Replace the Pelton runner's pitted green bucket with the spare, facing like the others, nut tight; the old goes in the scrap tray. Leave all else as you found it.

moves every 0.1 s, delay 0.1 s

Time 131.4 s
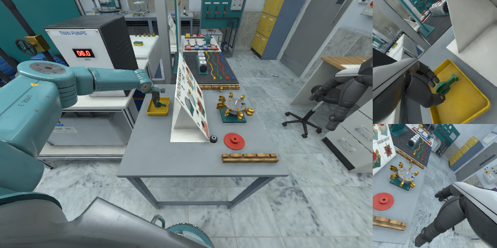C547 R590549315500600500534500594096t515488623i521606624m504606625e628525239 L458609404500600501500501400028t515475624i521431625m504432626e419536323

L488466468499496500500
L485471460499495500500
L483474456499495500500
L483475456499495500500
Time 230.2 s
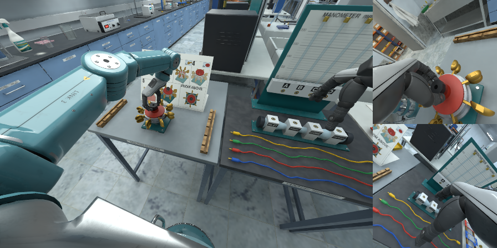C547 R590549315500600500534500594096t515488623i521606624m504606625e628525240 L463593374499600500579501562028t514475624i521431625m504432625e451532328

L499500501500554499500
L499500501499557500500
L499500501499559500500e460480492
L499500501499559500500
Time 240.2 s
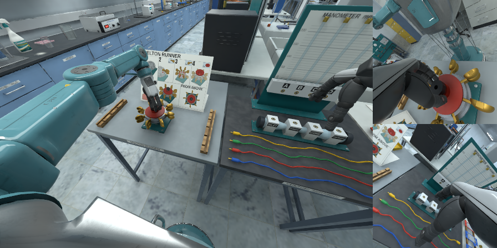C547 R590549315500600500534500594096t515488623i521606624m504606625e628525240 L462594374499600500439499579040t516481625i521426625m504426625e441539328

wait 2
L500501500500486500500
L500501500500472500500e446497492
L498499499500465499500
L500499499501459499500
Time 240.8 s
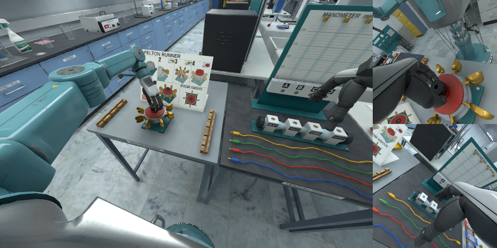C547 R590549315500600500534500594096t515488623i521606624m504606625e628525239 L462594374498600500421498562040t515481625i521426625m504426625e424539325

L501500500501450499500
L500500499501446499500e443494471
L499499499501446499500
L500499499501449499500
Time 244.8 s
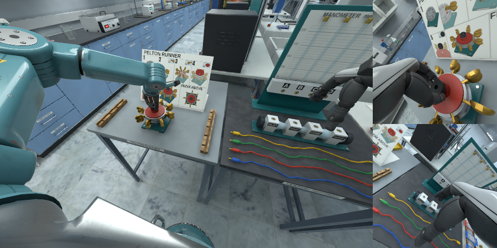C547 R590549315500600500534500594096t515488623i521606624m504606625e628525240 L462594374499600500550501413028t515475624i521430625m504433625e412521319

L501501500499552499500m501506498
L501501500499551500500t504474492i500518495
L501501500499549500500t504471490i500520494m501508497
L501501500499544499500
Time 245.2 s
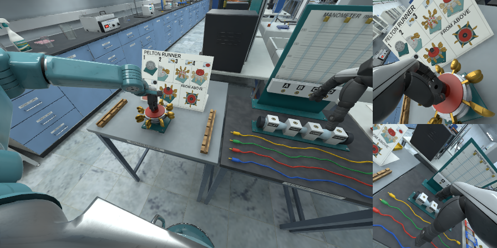C547 R590549315500600500534500594096t515488623i521606624m504606625e628525240 L462594374498600500487500401028t515474624i521430625m504432625e400524312

L501501499499539499500
L502501499499535499500
L502501499500530500500
L503501498500526500500t500470489i499521493
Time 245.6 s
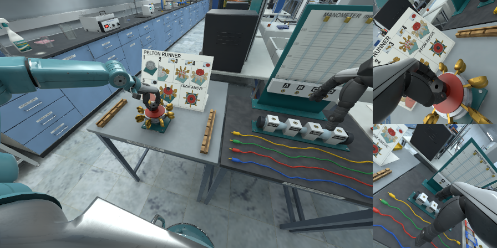C547 R590549315500600500534500594096t515488623i521606624m504606625e628525239 L462593374499600501431500427028t519475624i521430626m504434625e395526309

L503501497499525500500
L503501497498524500500t495470489
L503501497498519500500e508503507
L503500496499513500500t492469489i501523493
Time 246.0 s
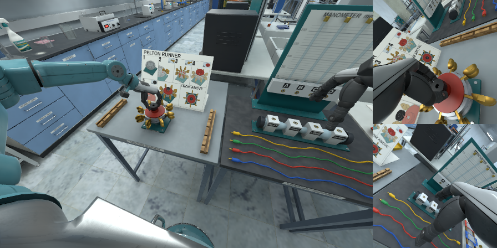C547 R590549315500600500534500594096t515488623i521606624m504606625e628525239 L462594375499600501413500450027t523474624i519430625m504434624e396529310

L503500496499510500500
L502501497499510500500t491469488
L502501498499509500500t491470489i501522493
L502501498499510501500t490471489i501521493
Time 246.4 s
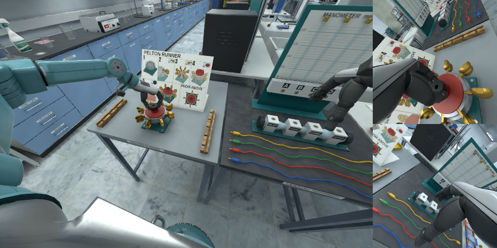C547 R590549315500600500534500594096t515488623i521606624m504606625e628525240 L462594374500600501406500465027t523474624i520430625m504434625e398530312

L502501499499515501500t489472490i501520494m501506498
L501500499499520500500
L501500499499518500500t487473490i500518495
L500500500500497500500t486473490
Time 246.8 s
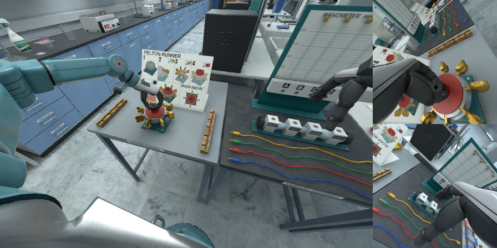C547 R590549315500600500534500594096t515488623i521606624m504606625e628525240 L462594374499600501402500481026t523474624i521431625m504434625e401531314

Lt485473490
Lt485473490
Lm501508497
hold
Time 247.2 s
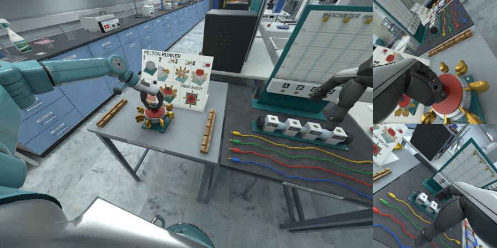C547 R590549315500600500534500594096t515488623i521606624m504606625e628525240 L462594374500600501403500477026t521474624i522431625m504433625e400531313

L500500500500500500500
hold
hold
hold
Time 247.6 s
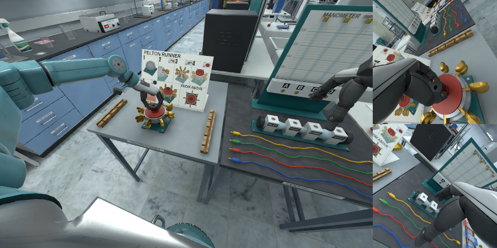C547 R590549315500600500534500594096t515488623i521606624m504606625e628525240 L462594374500600501403500476026t520474624i522432625m503433625e399531313

L500500500500500500500
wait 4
Lt494487497i499509498m501504499
Lt500501500i500501500m500501500
Li500499500m500499500
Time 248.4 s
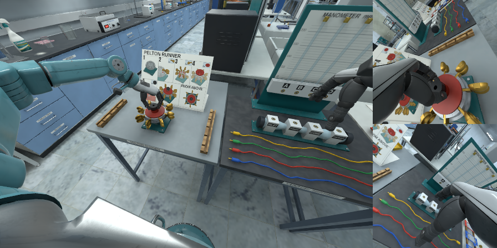C547 R590549315500600500534500594096t515488623i521606624m504606625e628525240 L462594374500600501403500475027t520474624i522431625m503432625e399531312

Lt499501500i500498500m500498500
Lt498501500i500498500m500497500
Lt498502500i500498500m500497500
Lt496507500i500495500m500494500
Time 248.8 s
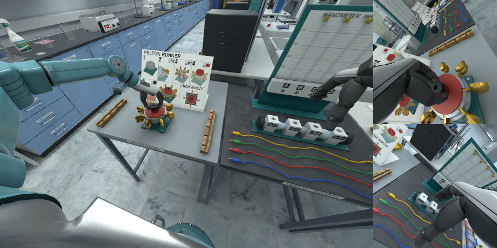C547 R590549315500600500534500594096t515488623i521606624m504606625e628525240 L462594374500600501403500476032t521476625i522429626m503430625e399531313

Lt495507500i500496500m501496500
Lt496504500i499498500
Lt498500500
L500496501500502500500t499501500i500499500m500498500
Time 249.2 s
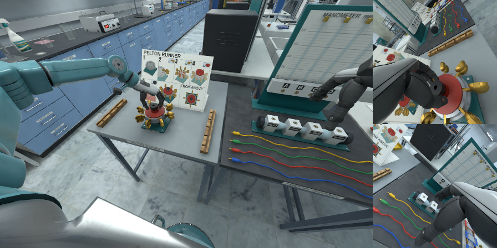C547 R590549315500600500534500594096t515488623i521606624m504606625e628525240 L462594374500600501403500476042t516482625i521425626m504425625e399531313

L500487501500503500500
L500479501499502500500t500503500i500496500m500496500
L500474499
L498472493t500504500i500496500m500496500
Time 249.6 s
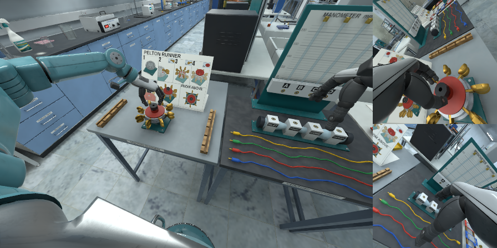C547 R590549315500600500534500594096t515488623i521606624m504606625e628525240 L462586374500600500402500479048t515484625i521422626m504421625e399529313

L495471485
L493472478t500504500i500496500m500496500
L492473474
L493476476t500503500i500497500m500497500
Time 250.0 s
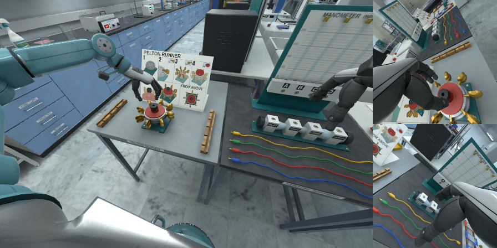C547 R590549315500600500534500594096t515488623i521606624m504606625e628525240 L460574366500600501402500479056t515488625i521418626m504417625e393526307

Re500499500 L494482481e488494487
L496489487
L498495494
hold
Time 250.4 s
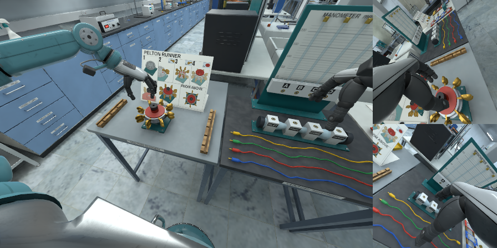C547 R590549315500600500534500594096t515488623i521606624m504606625e628525240 L458569360500600500402500479059t515490625i521416626m504416625e389525302

hold
hold
hold
hold
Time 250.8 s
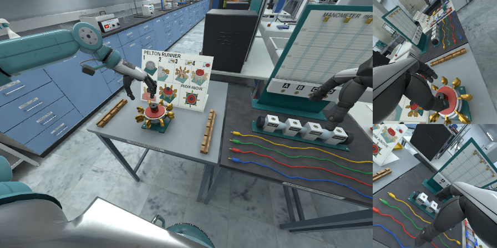C547 R590549315500600500534500594096t515488623i521606624m504606625e628525239 L458569360500600500402500479059t515490625i521416626m504416625e389525302

hold
hold
hold
hold
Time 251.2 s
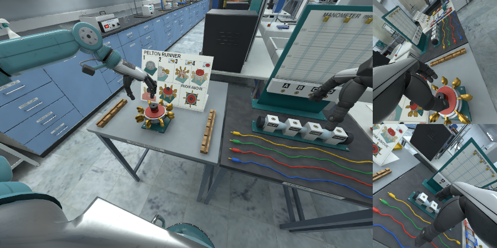C547 R590549315500600500534500594096t515488623i521606624m504606625e628525239 L458569360500600500402500479059t515490625i521416626m504416625e389525303

hold
hold
hold
hold
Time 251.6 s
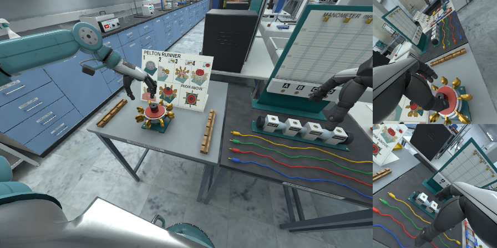C547 R590549315500600500534500594096t515488623i521606624m504606625e628525239 L458569360500600500402500479059t515490625i521416626m504416625e389525303

done
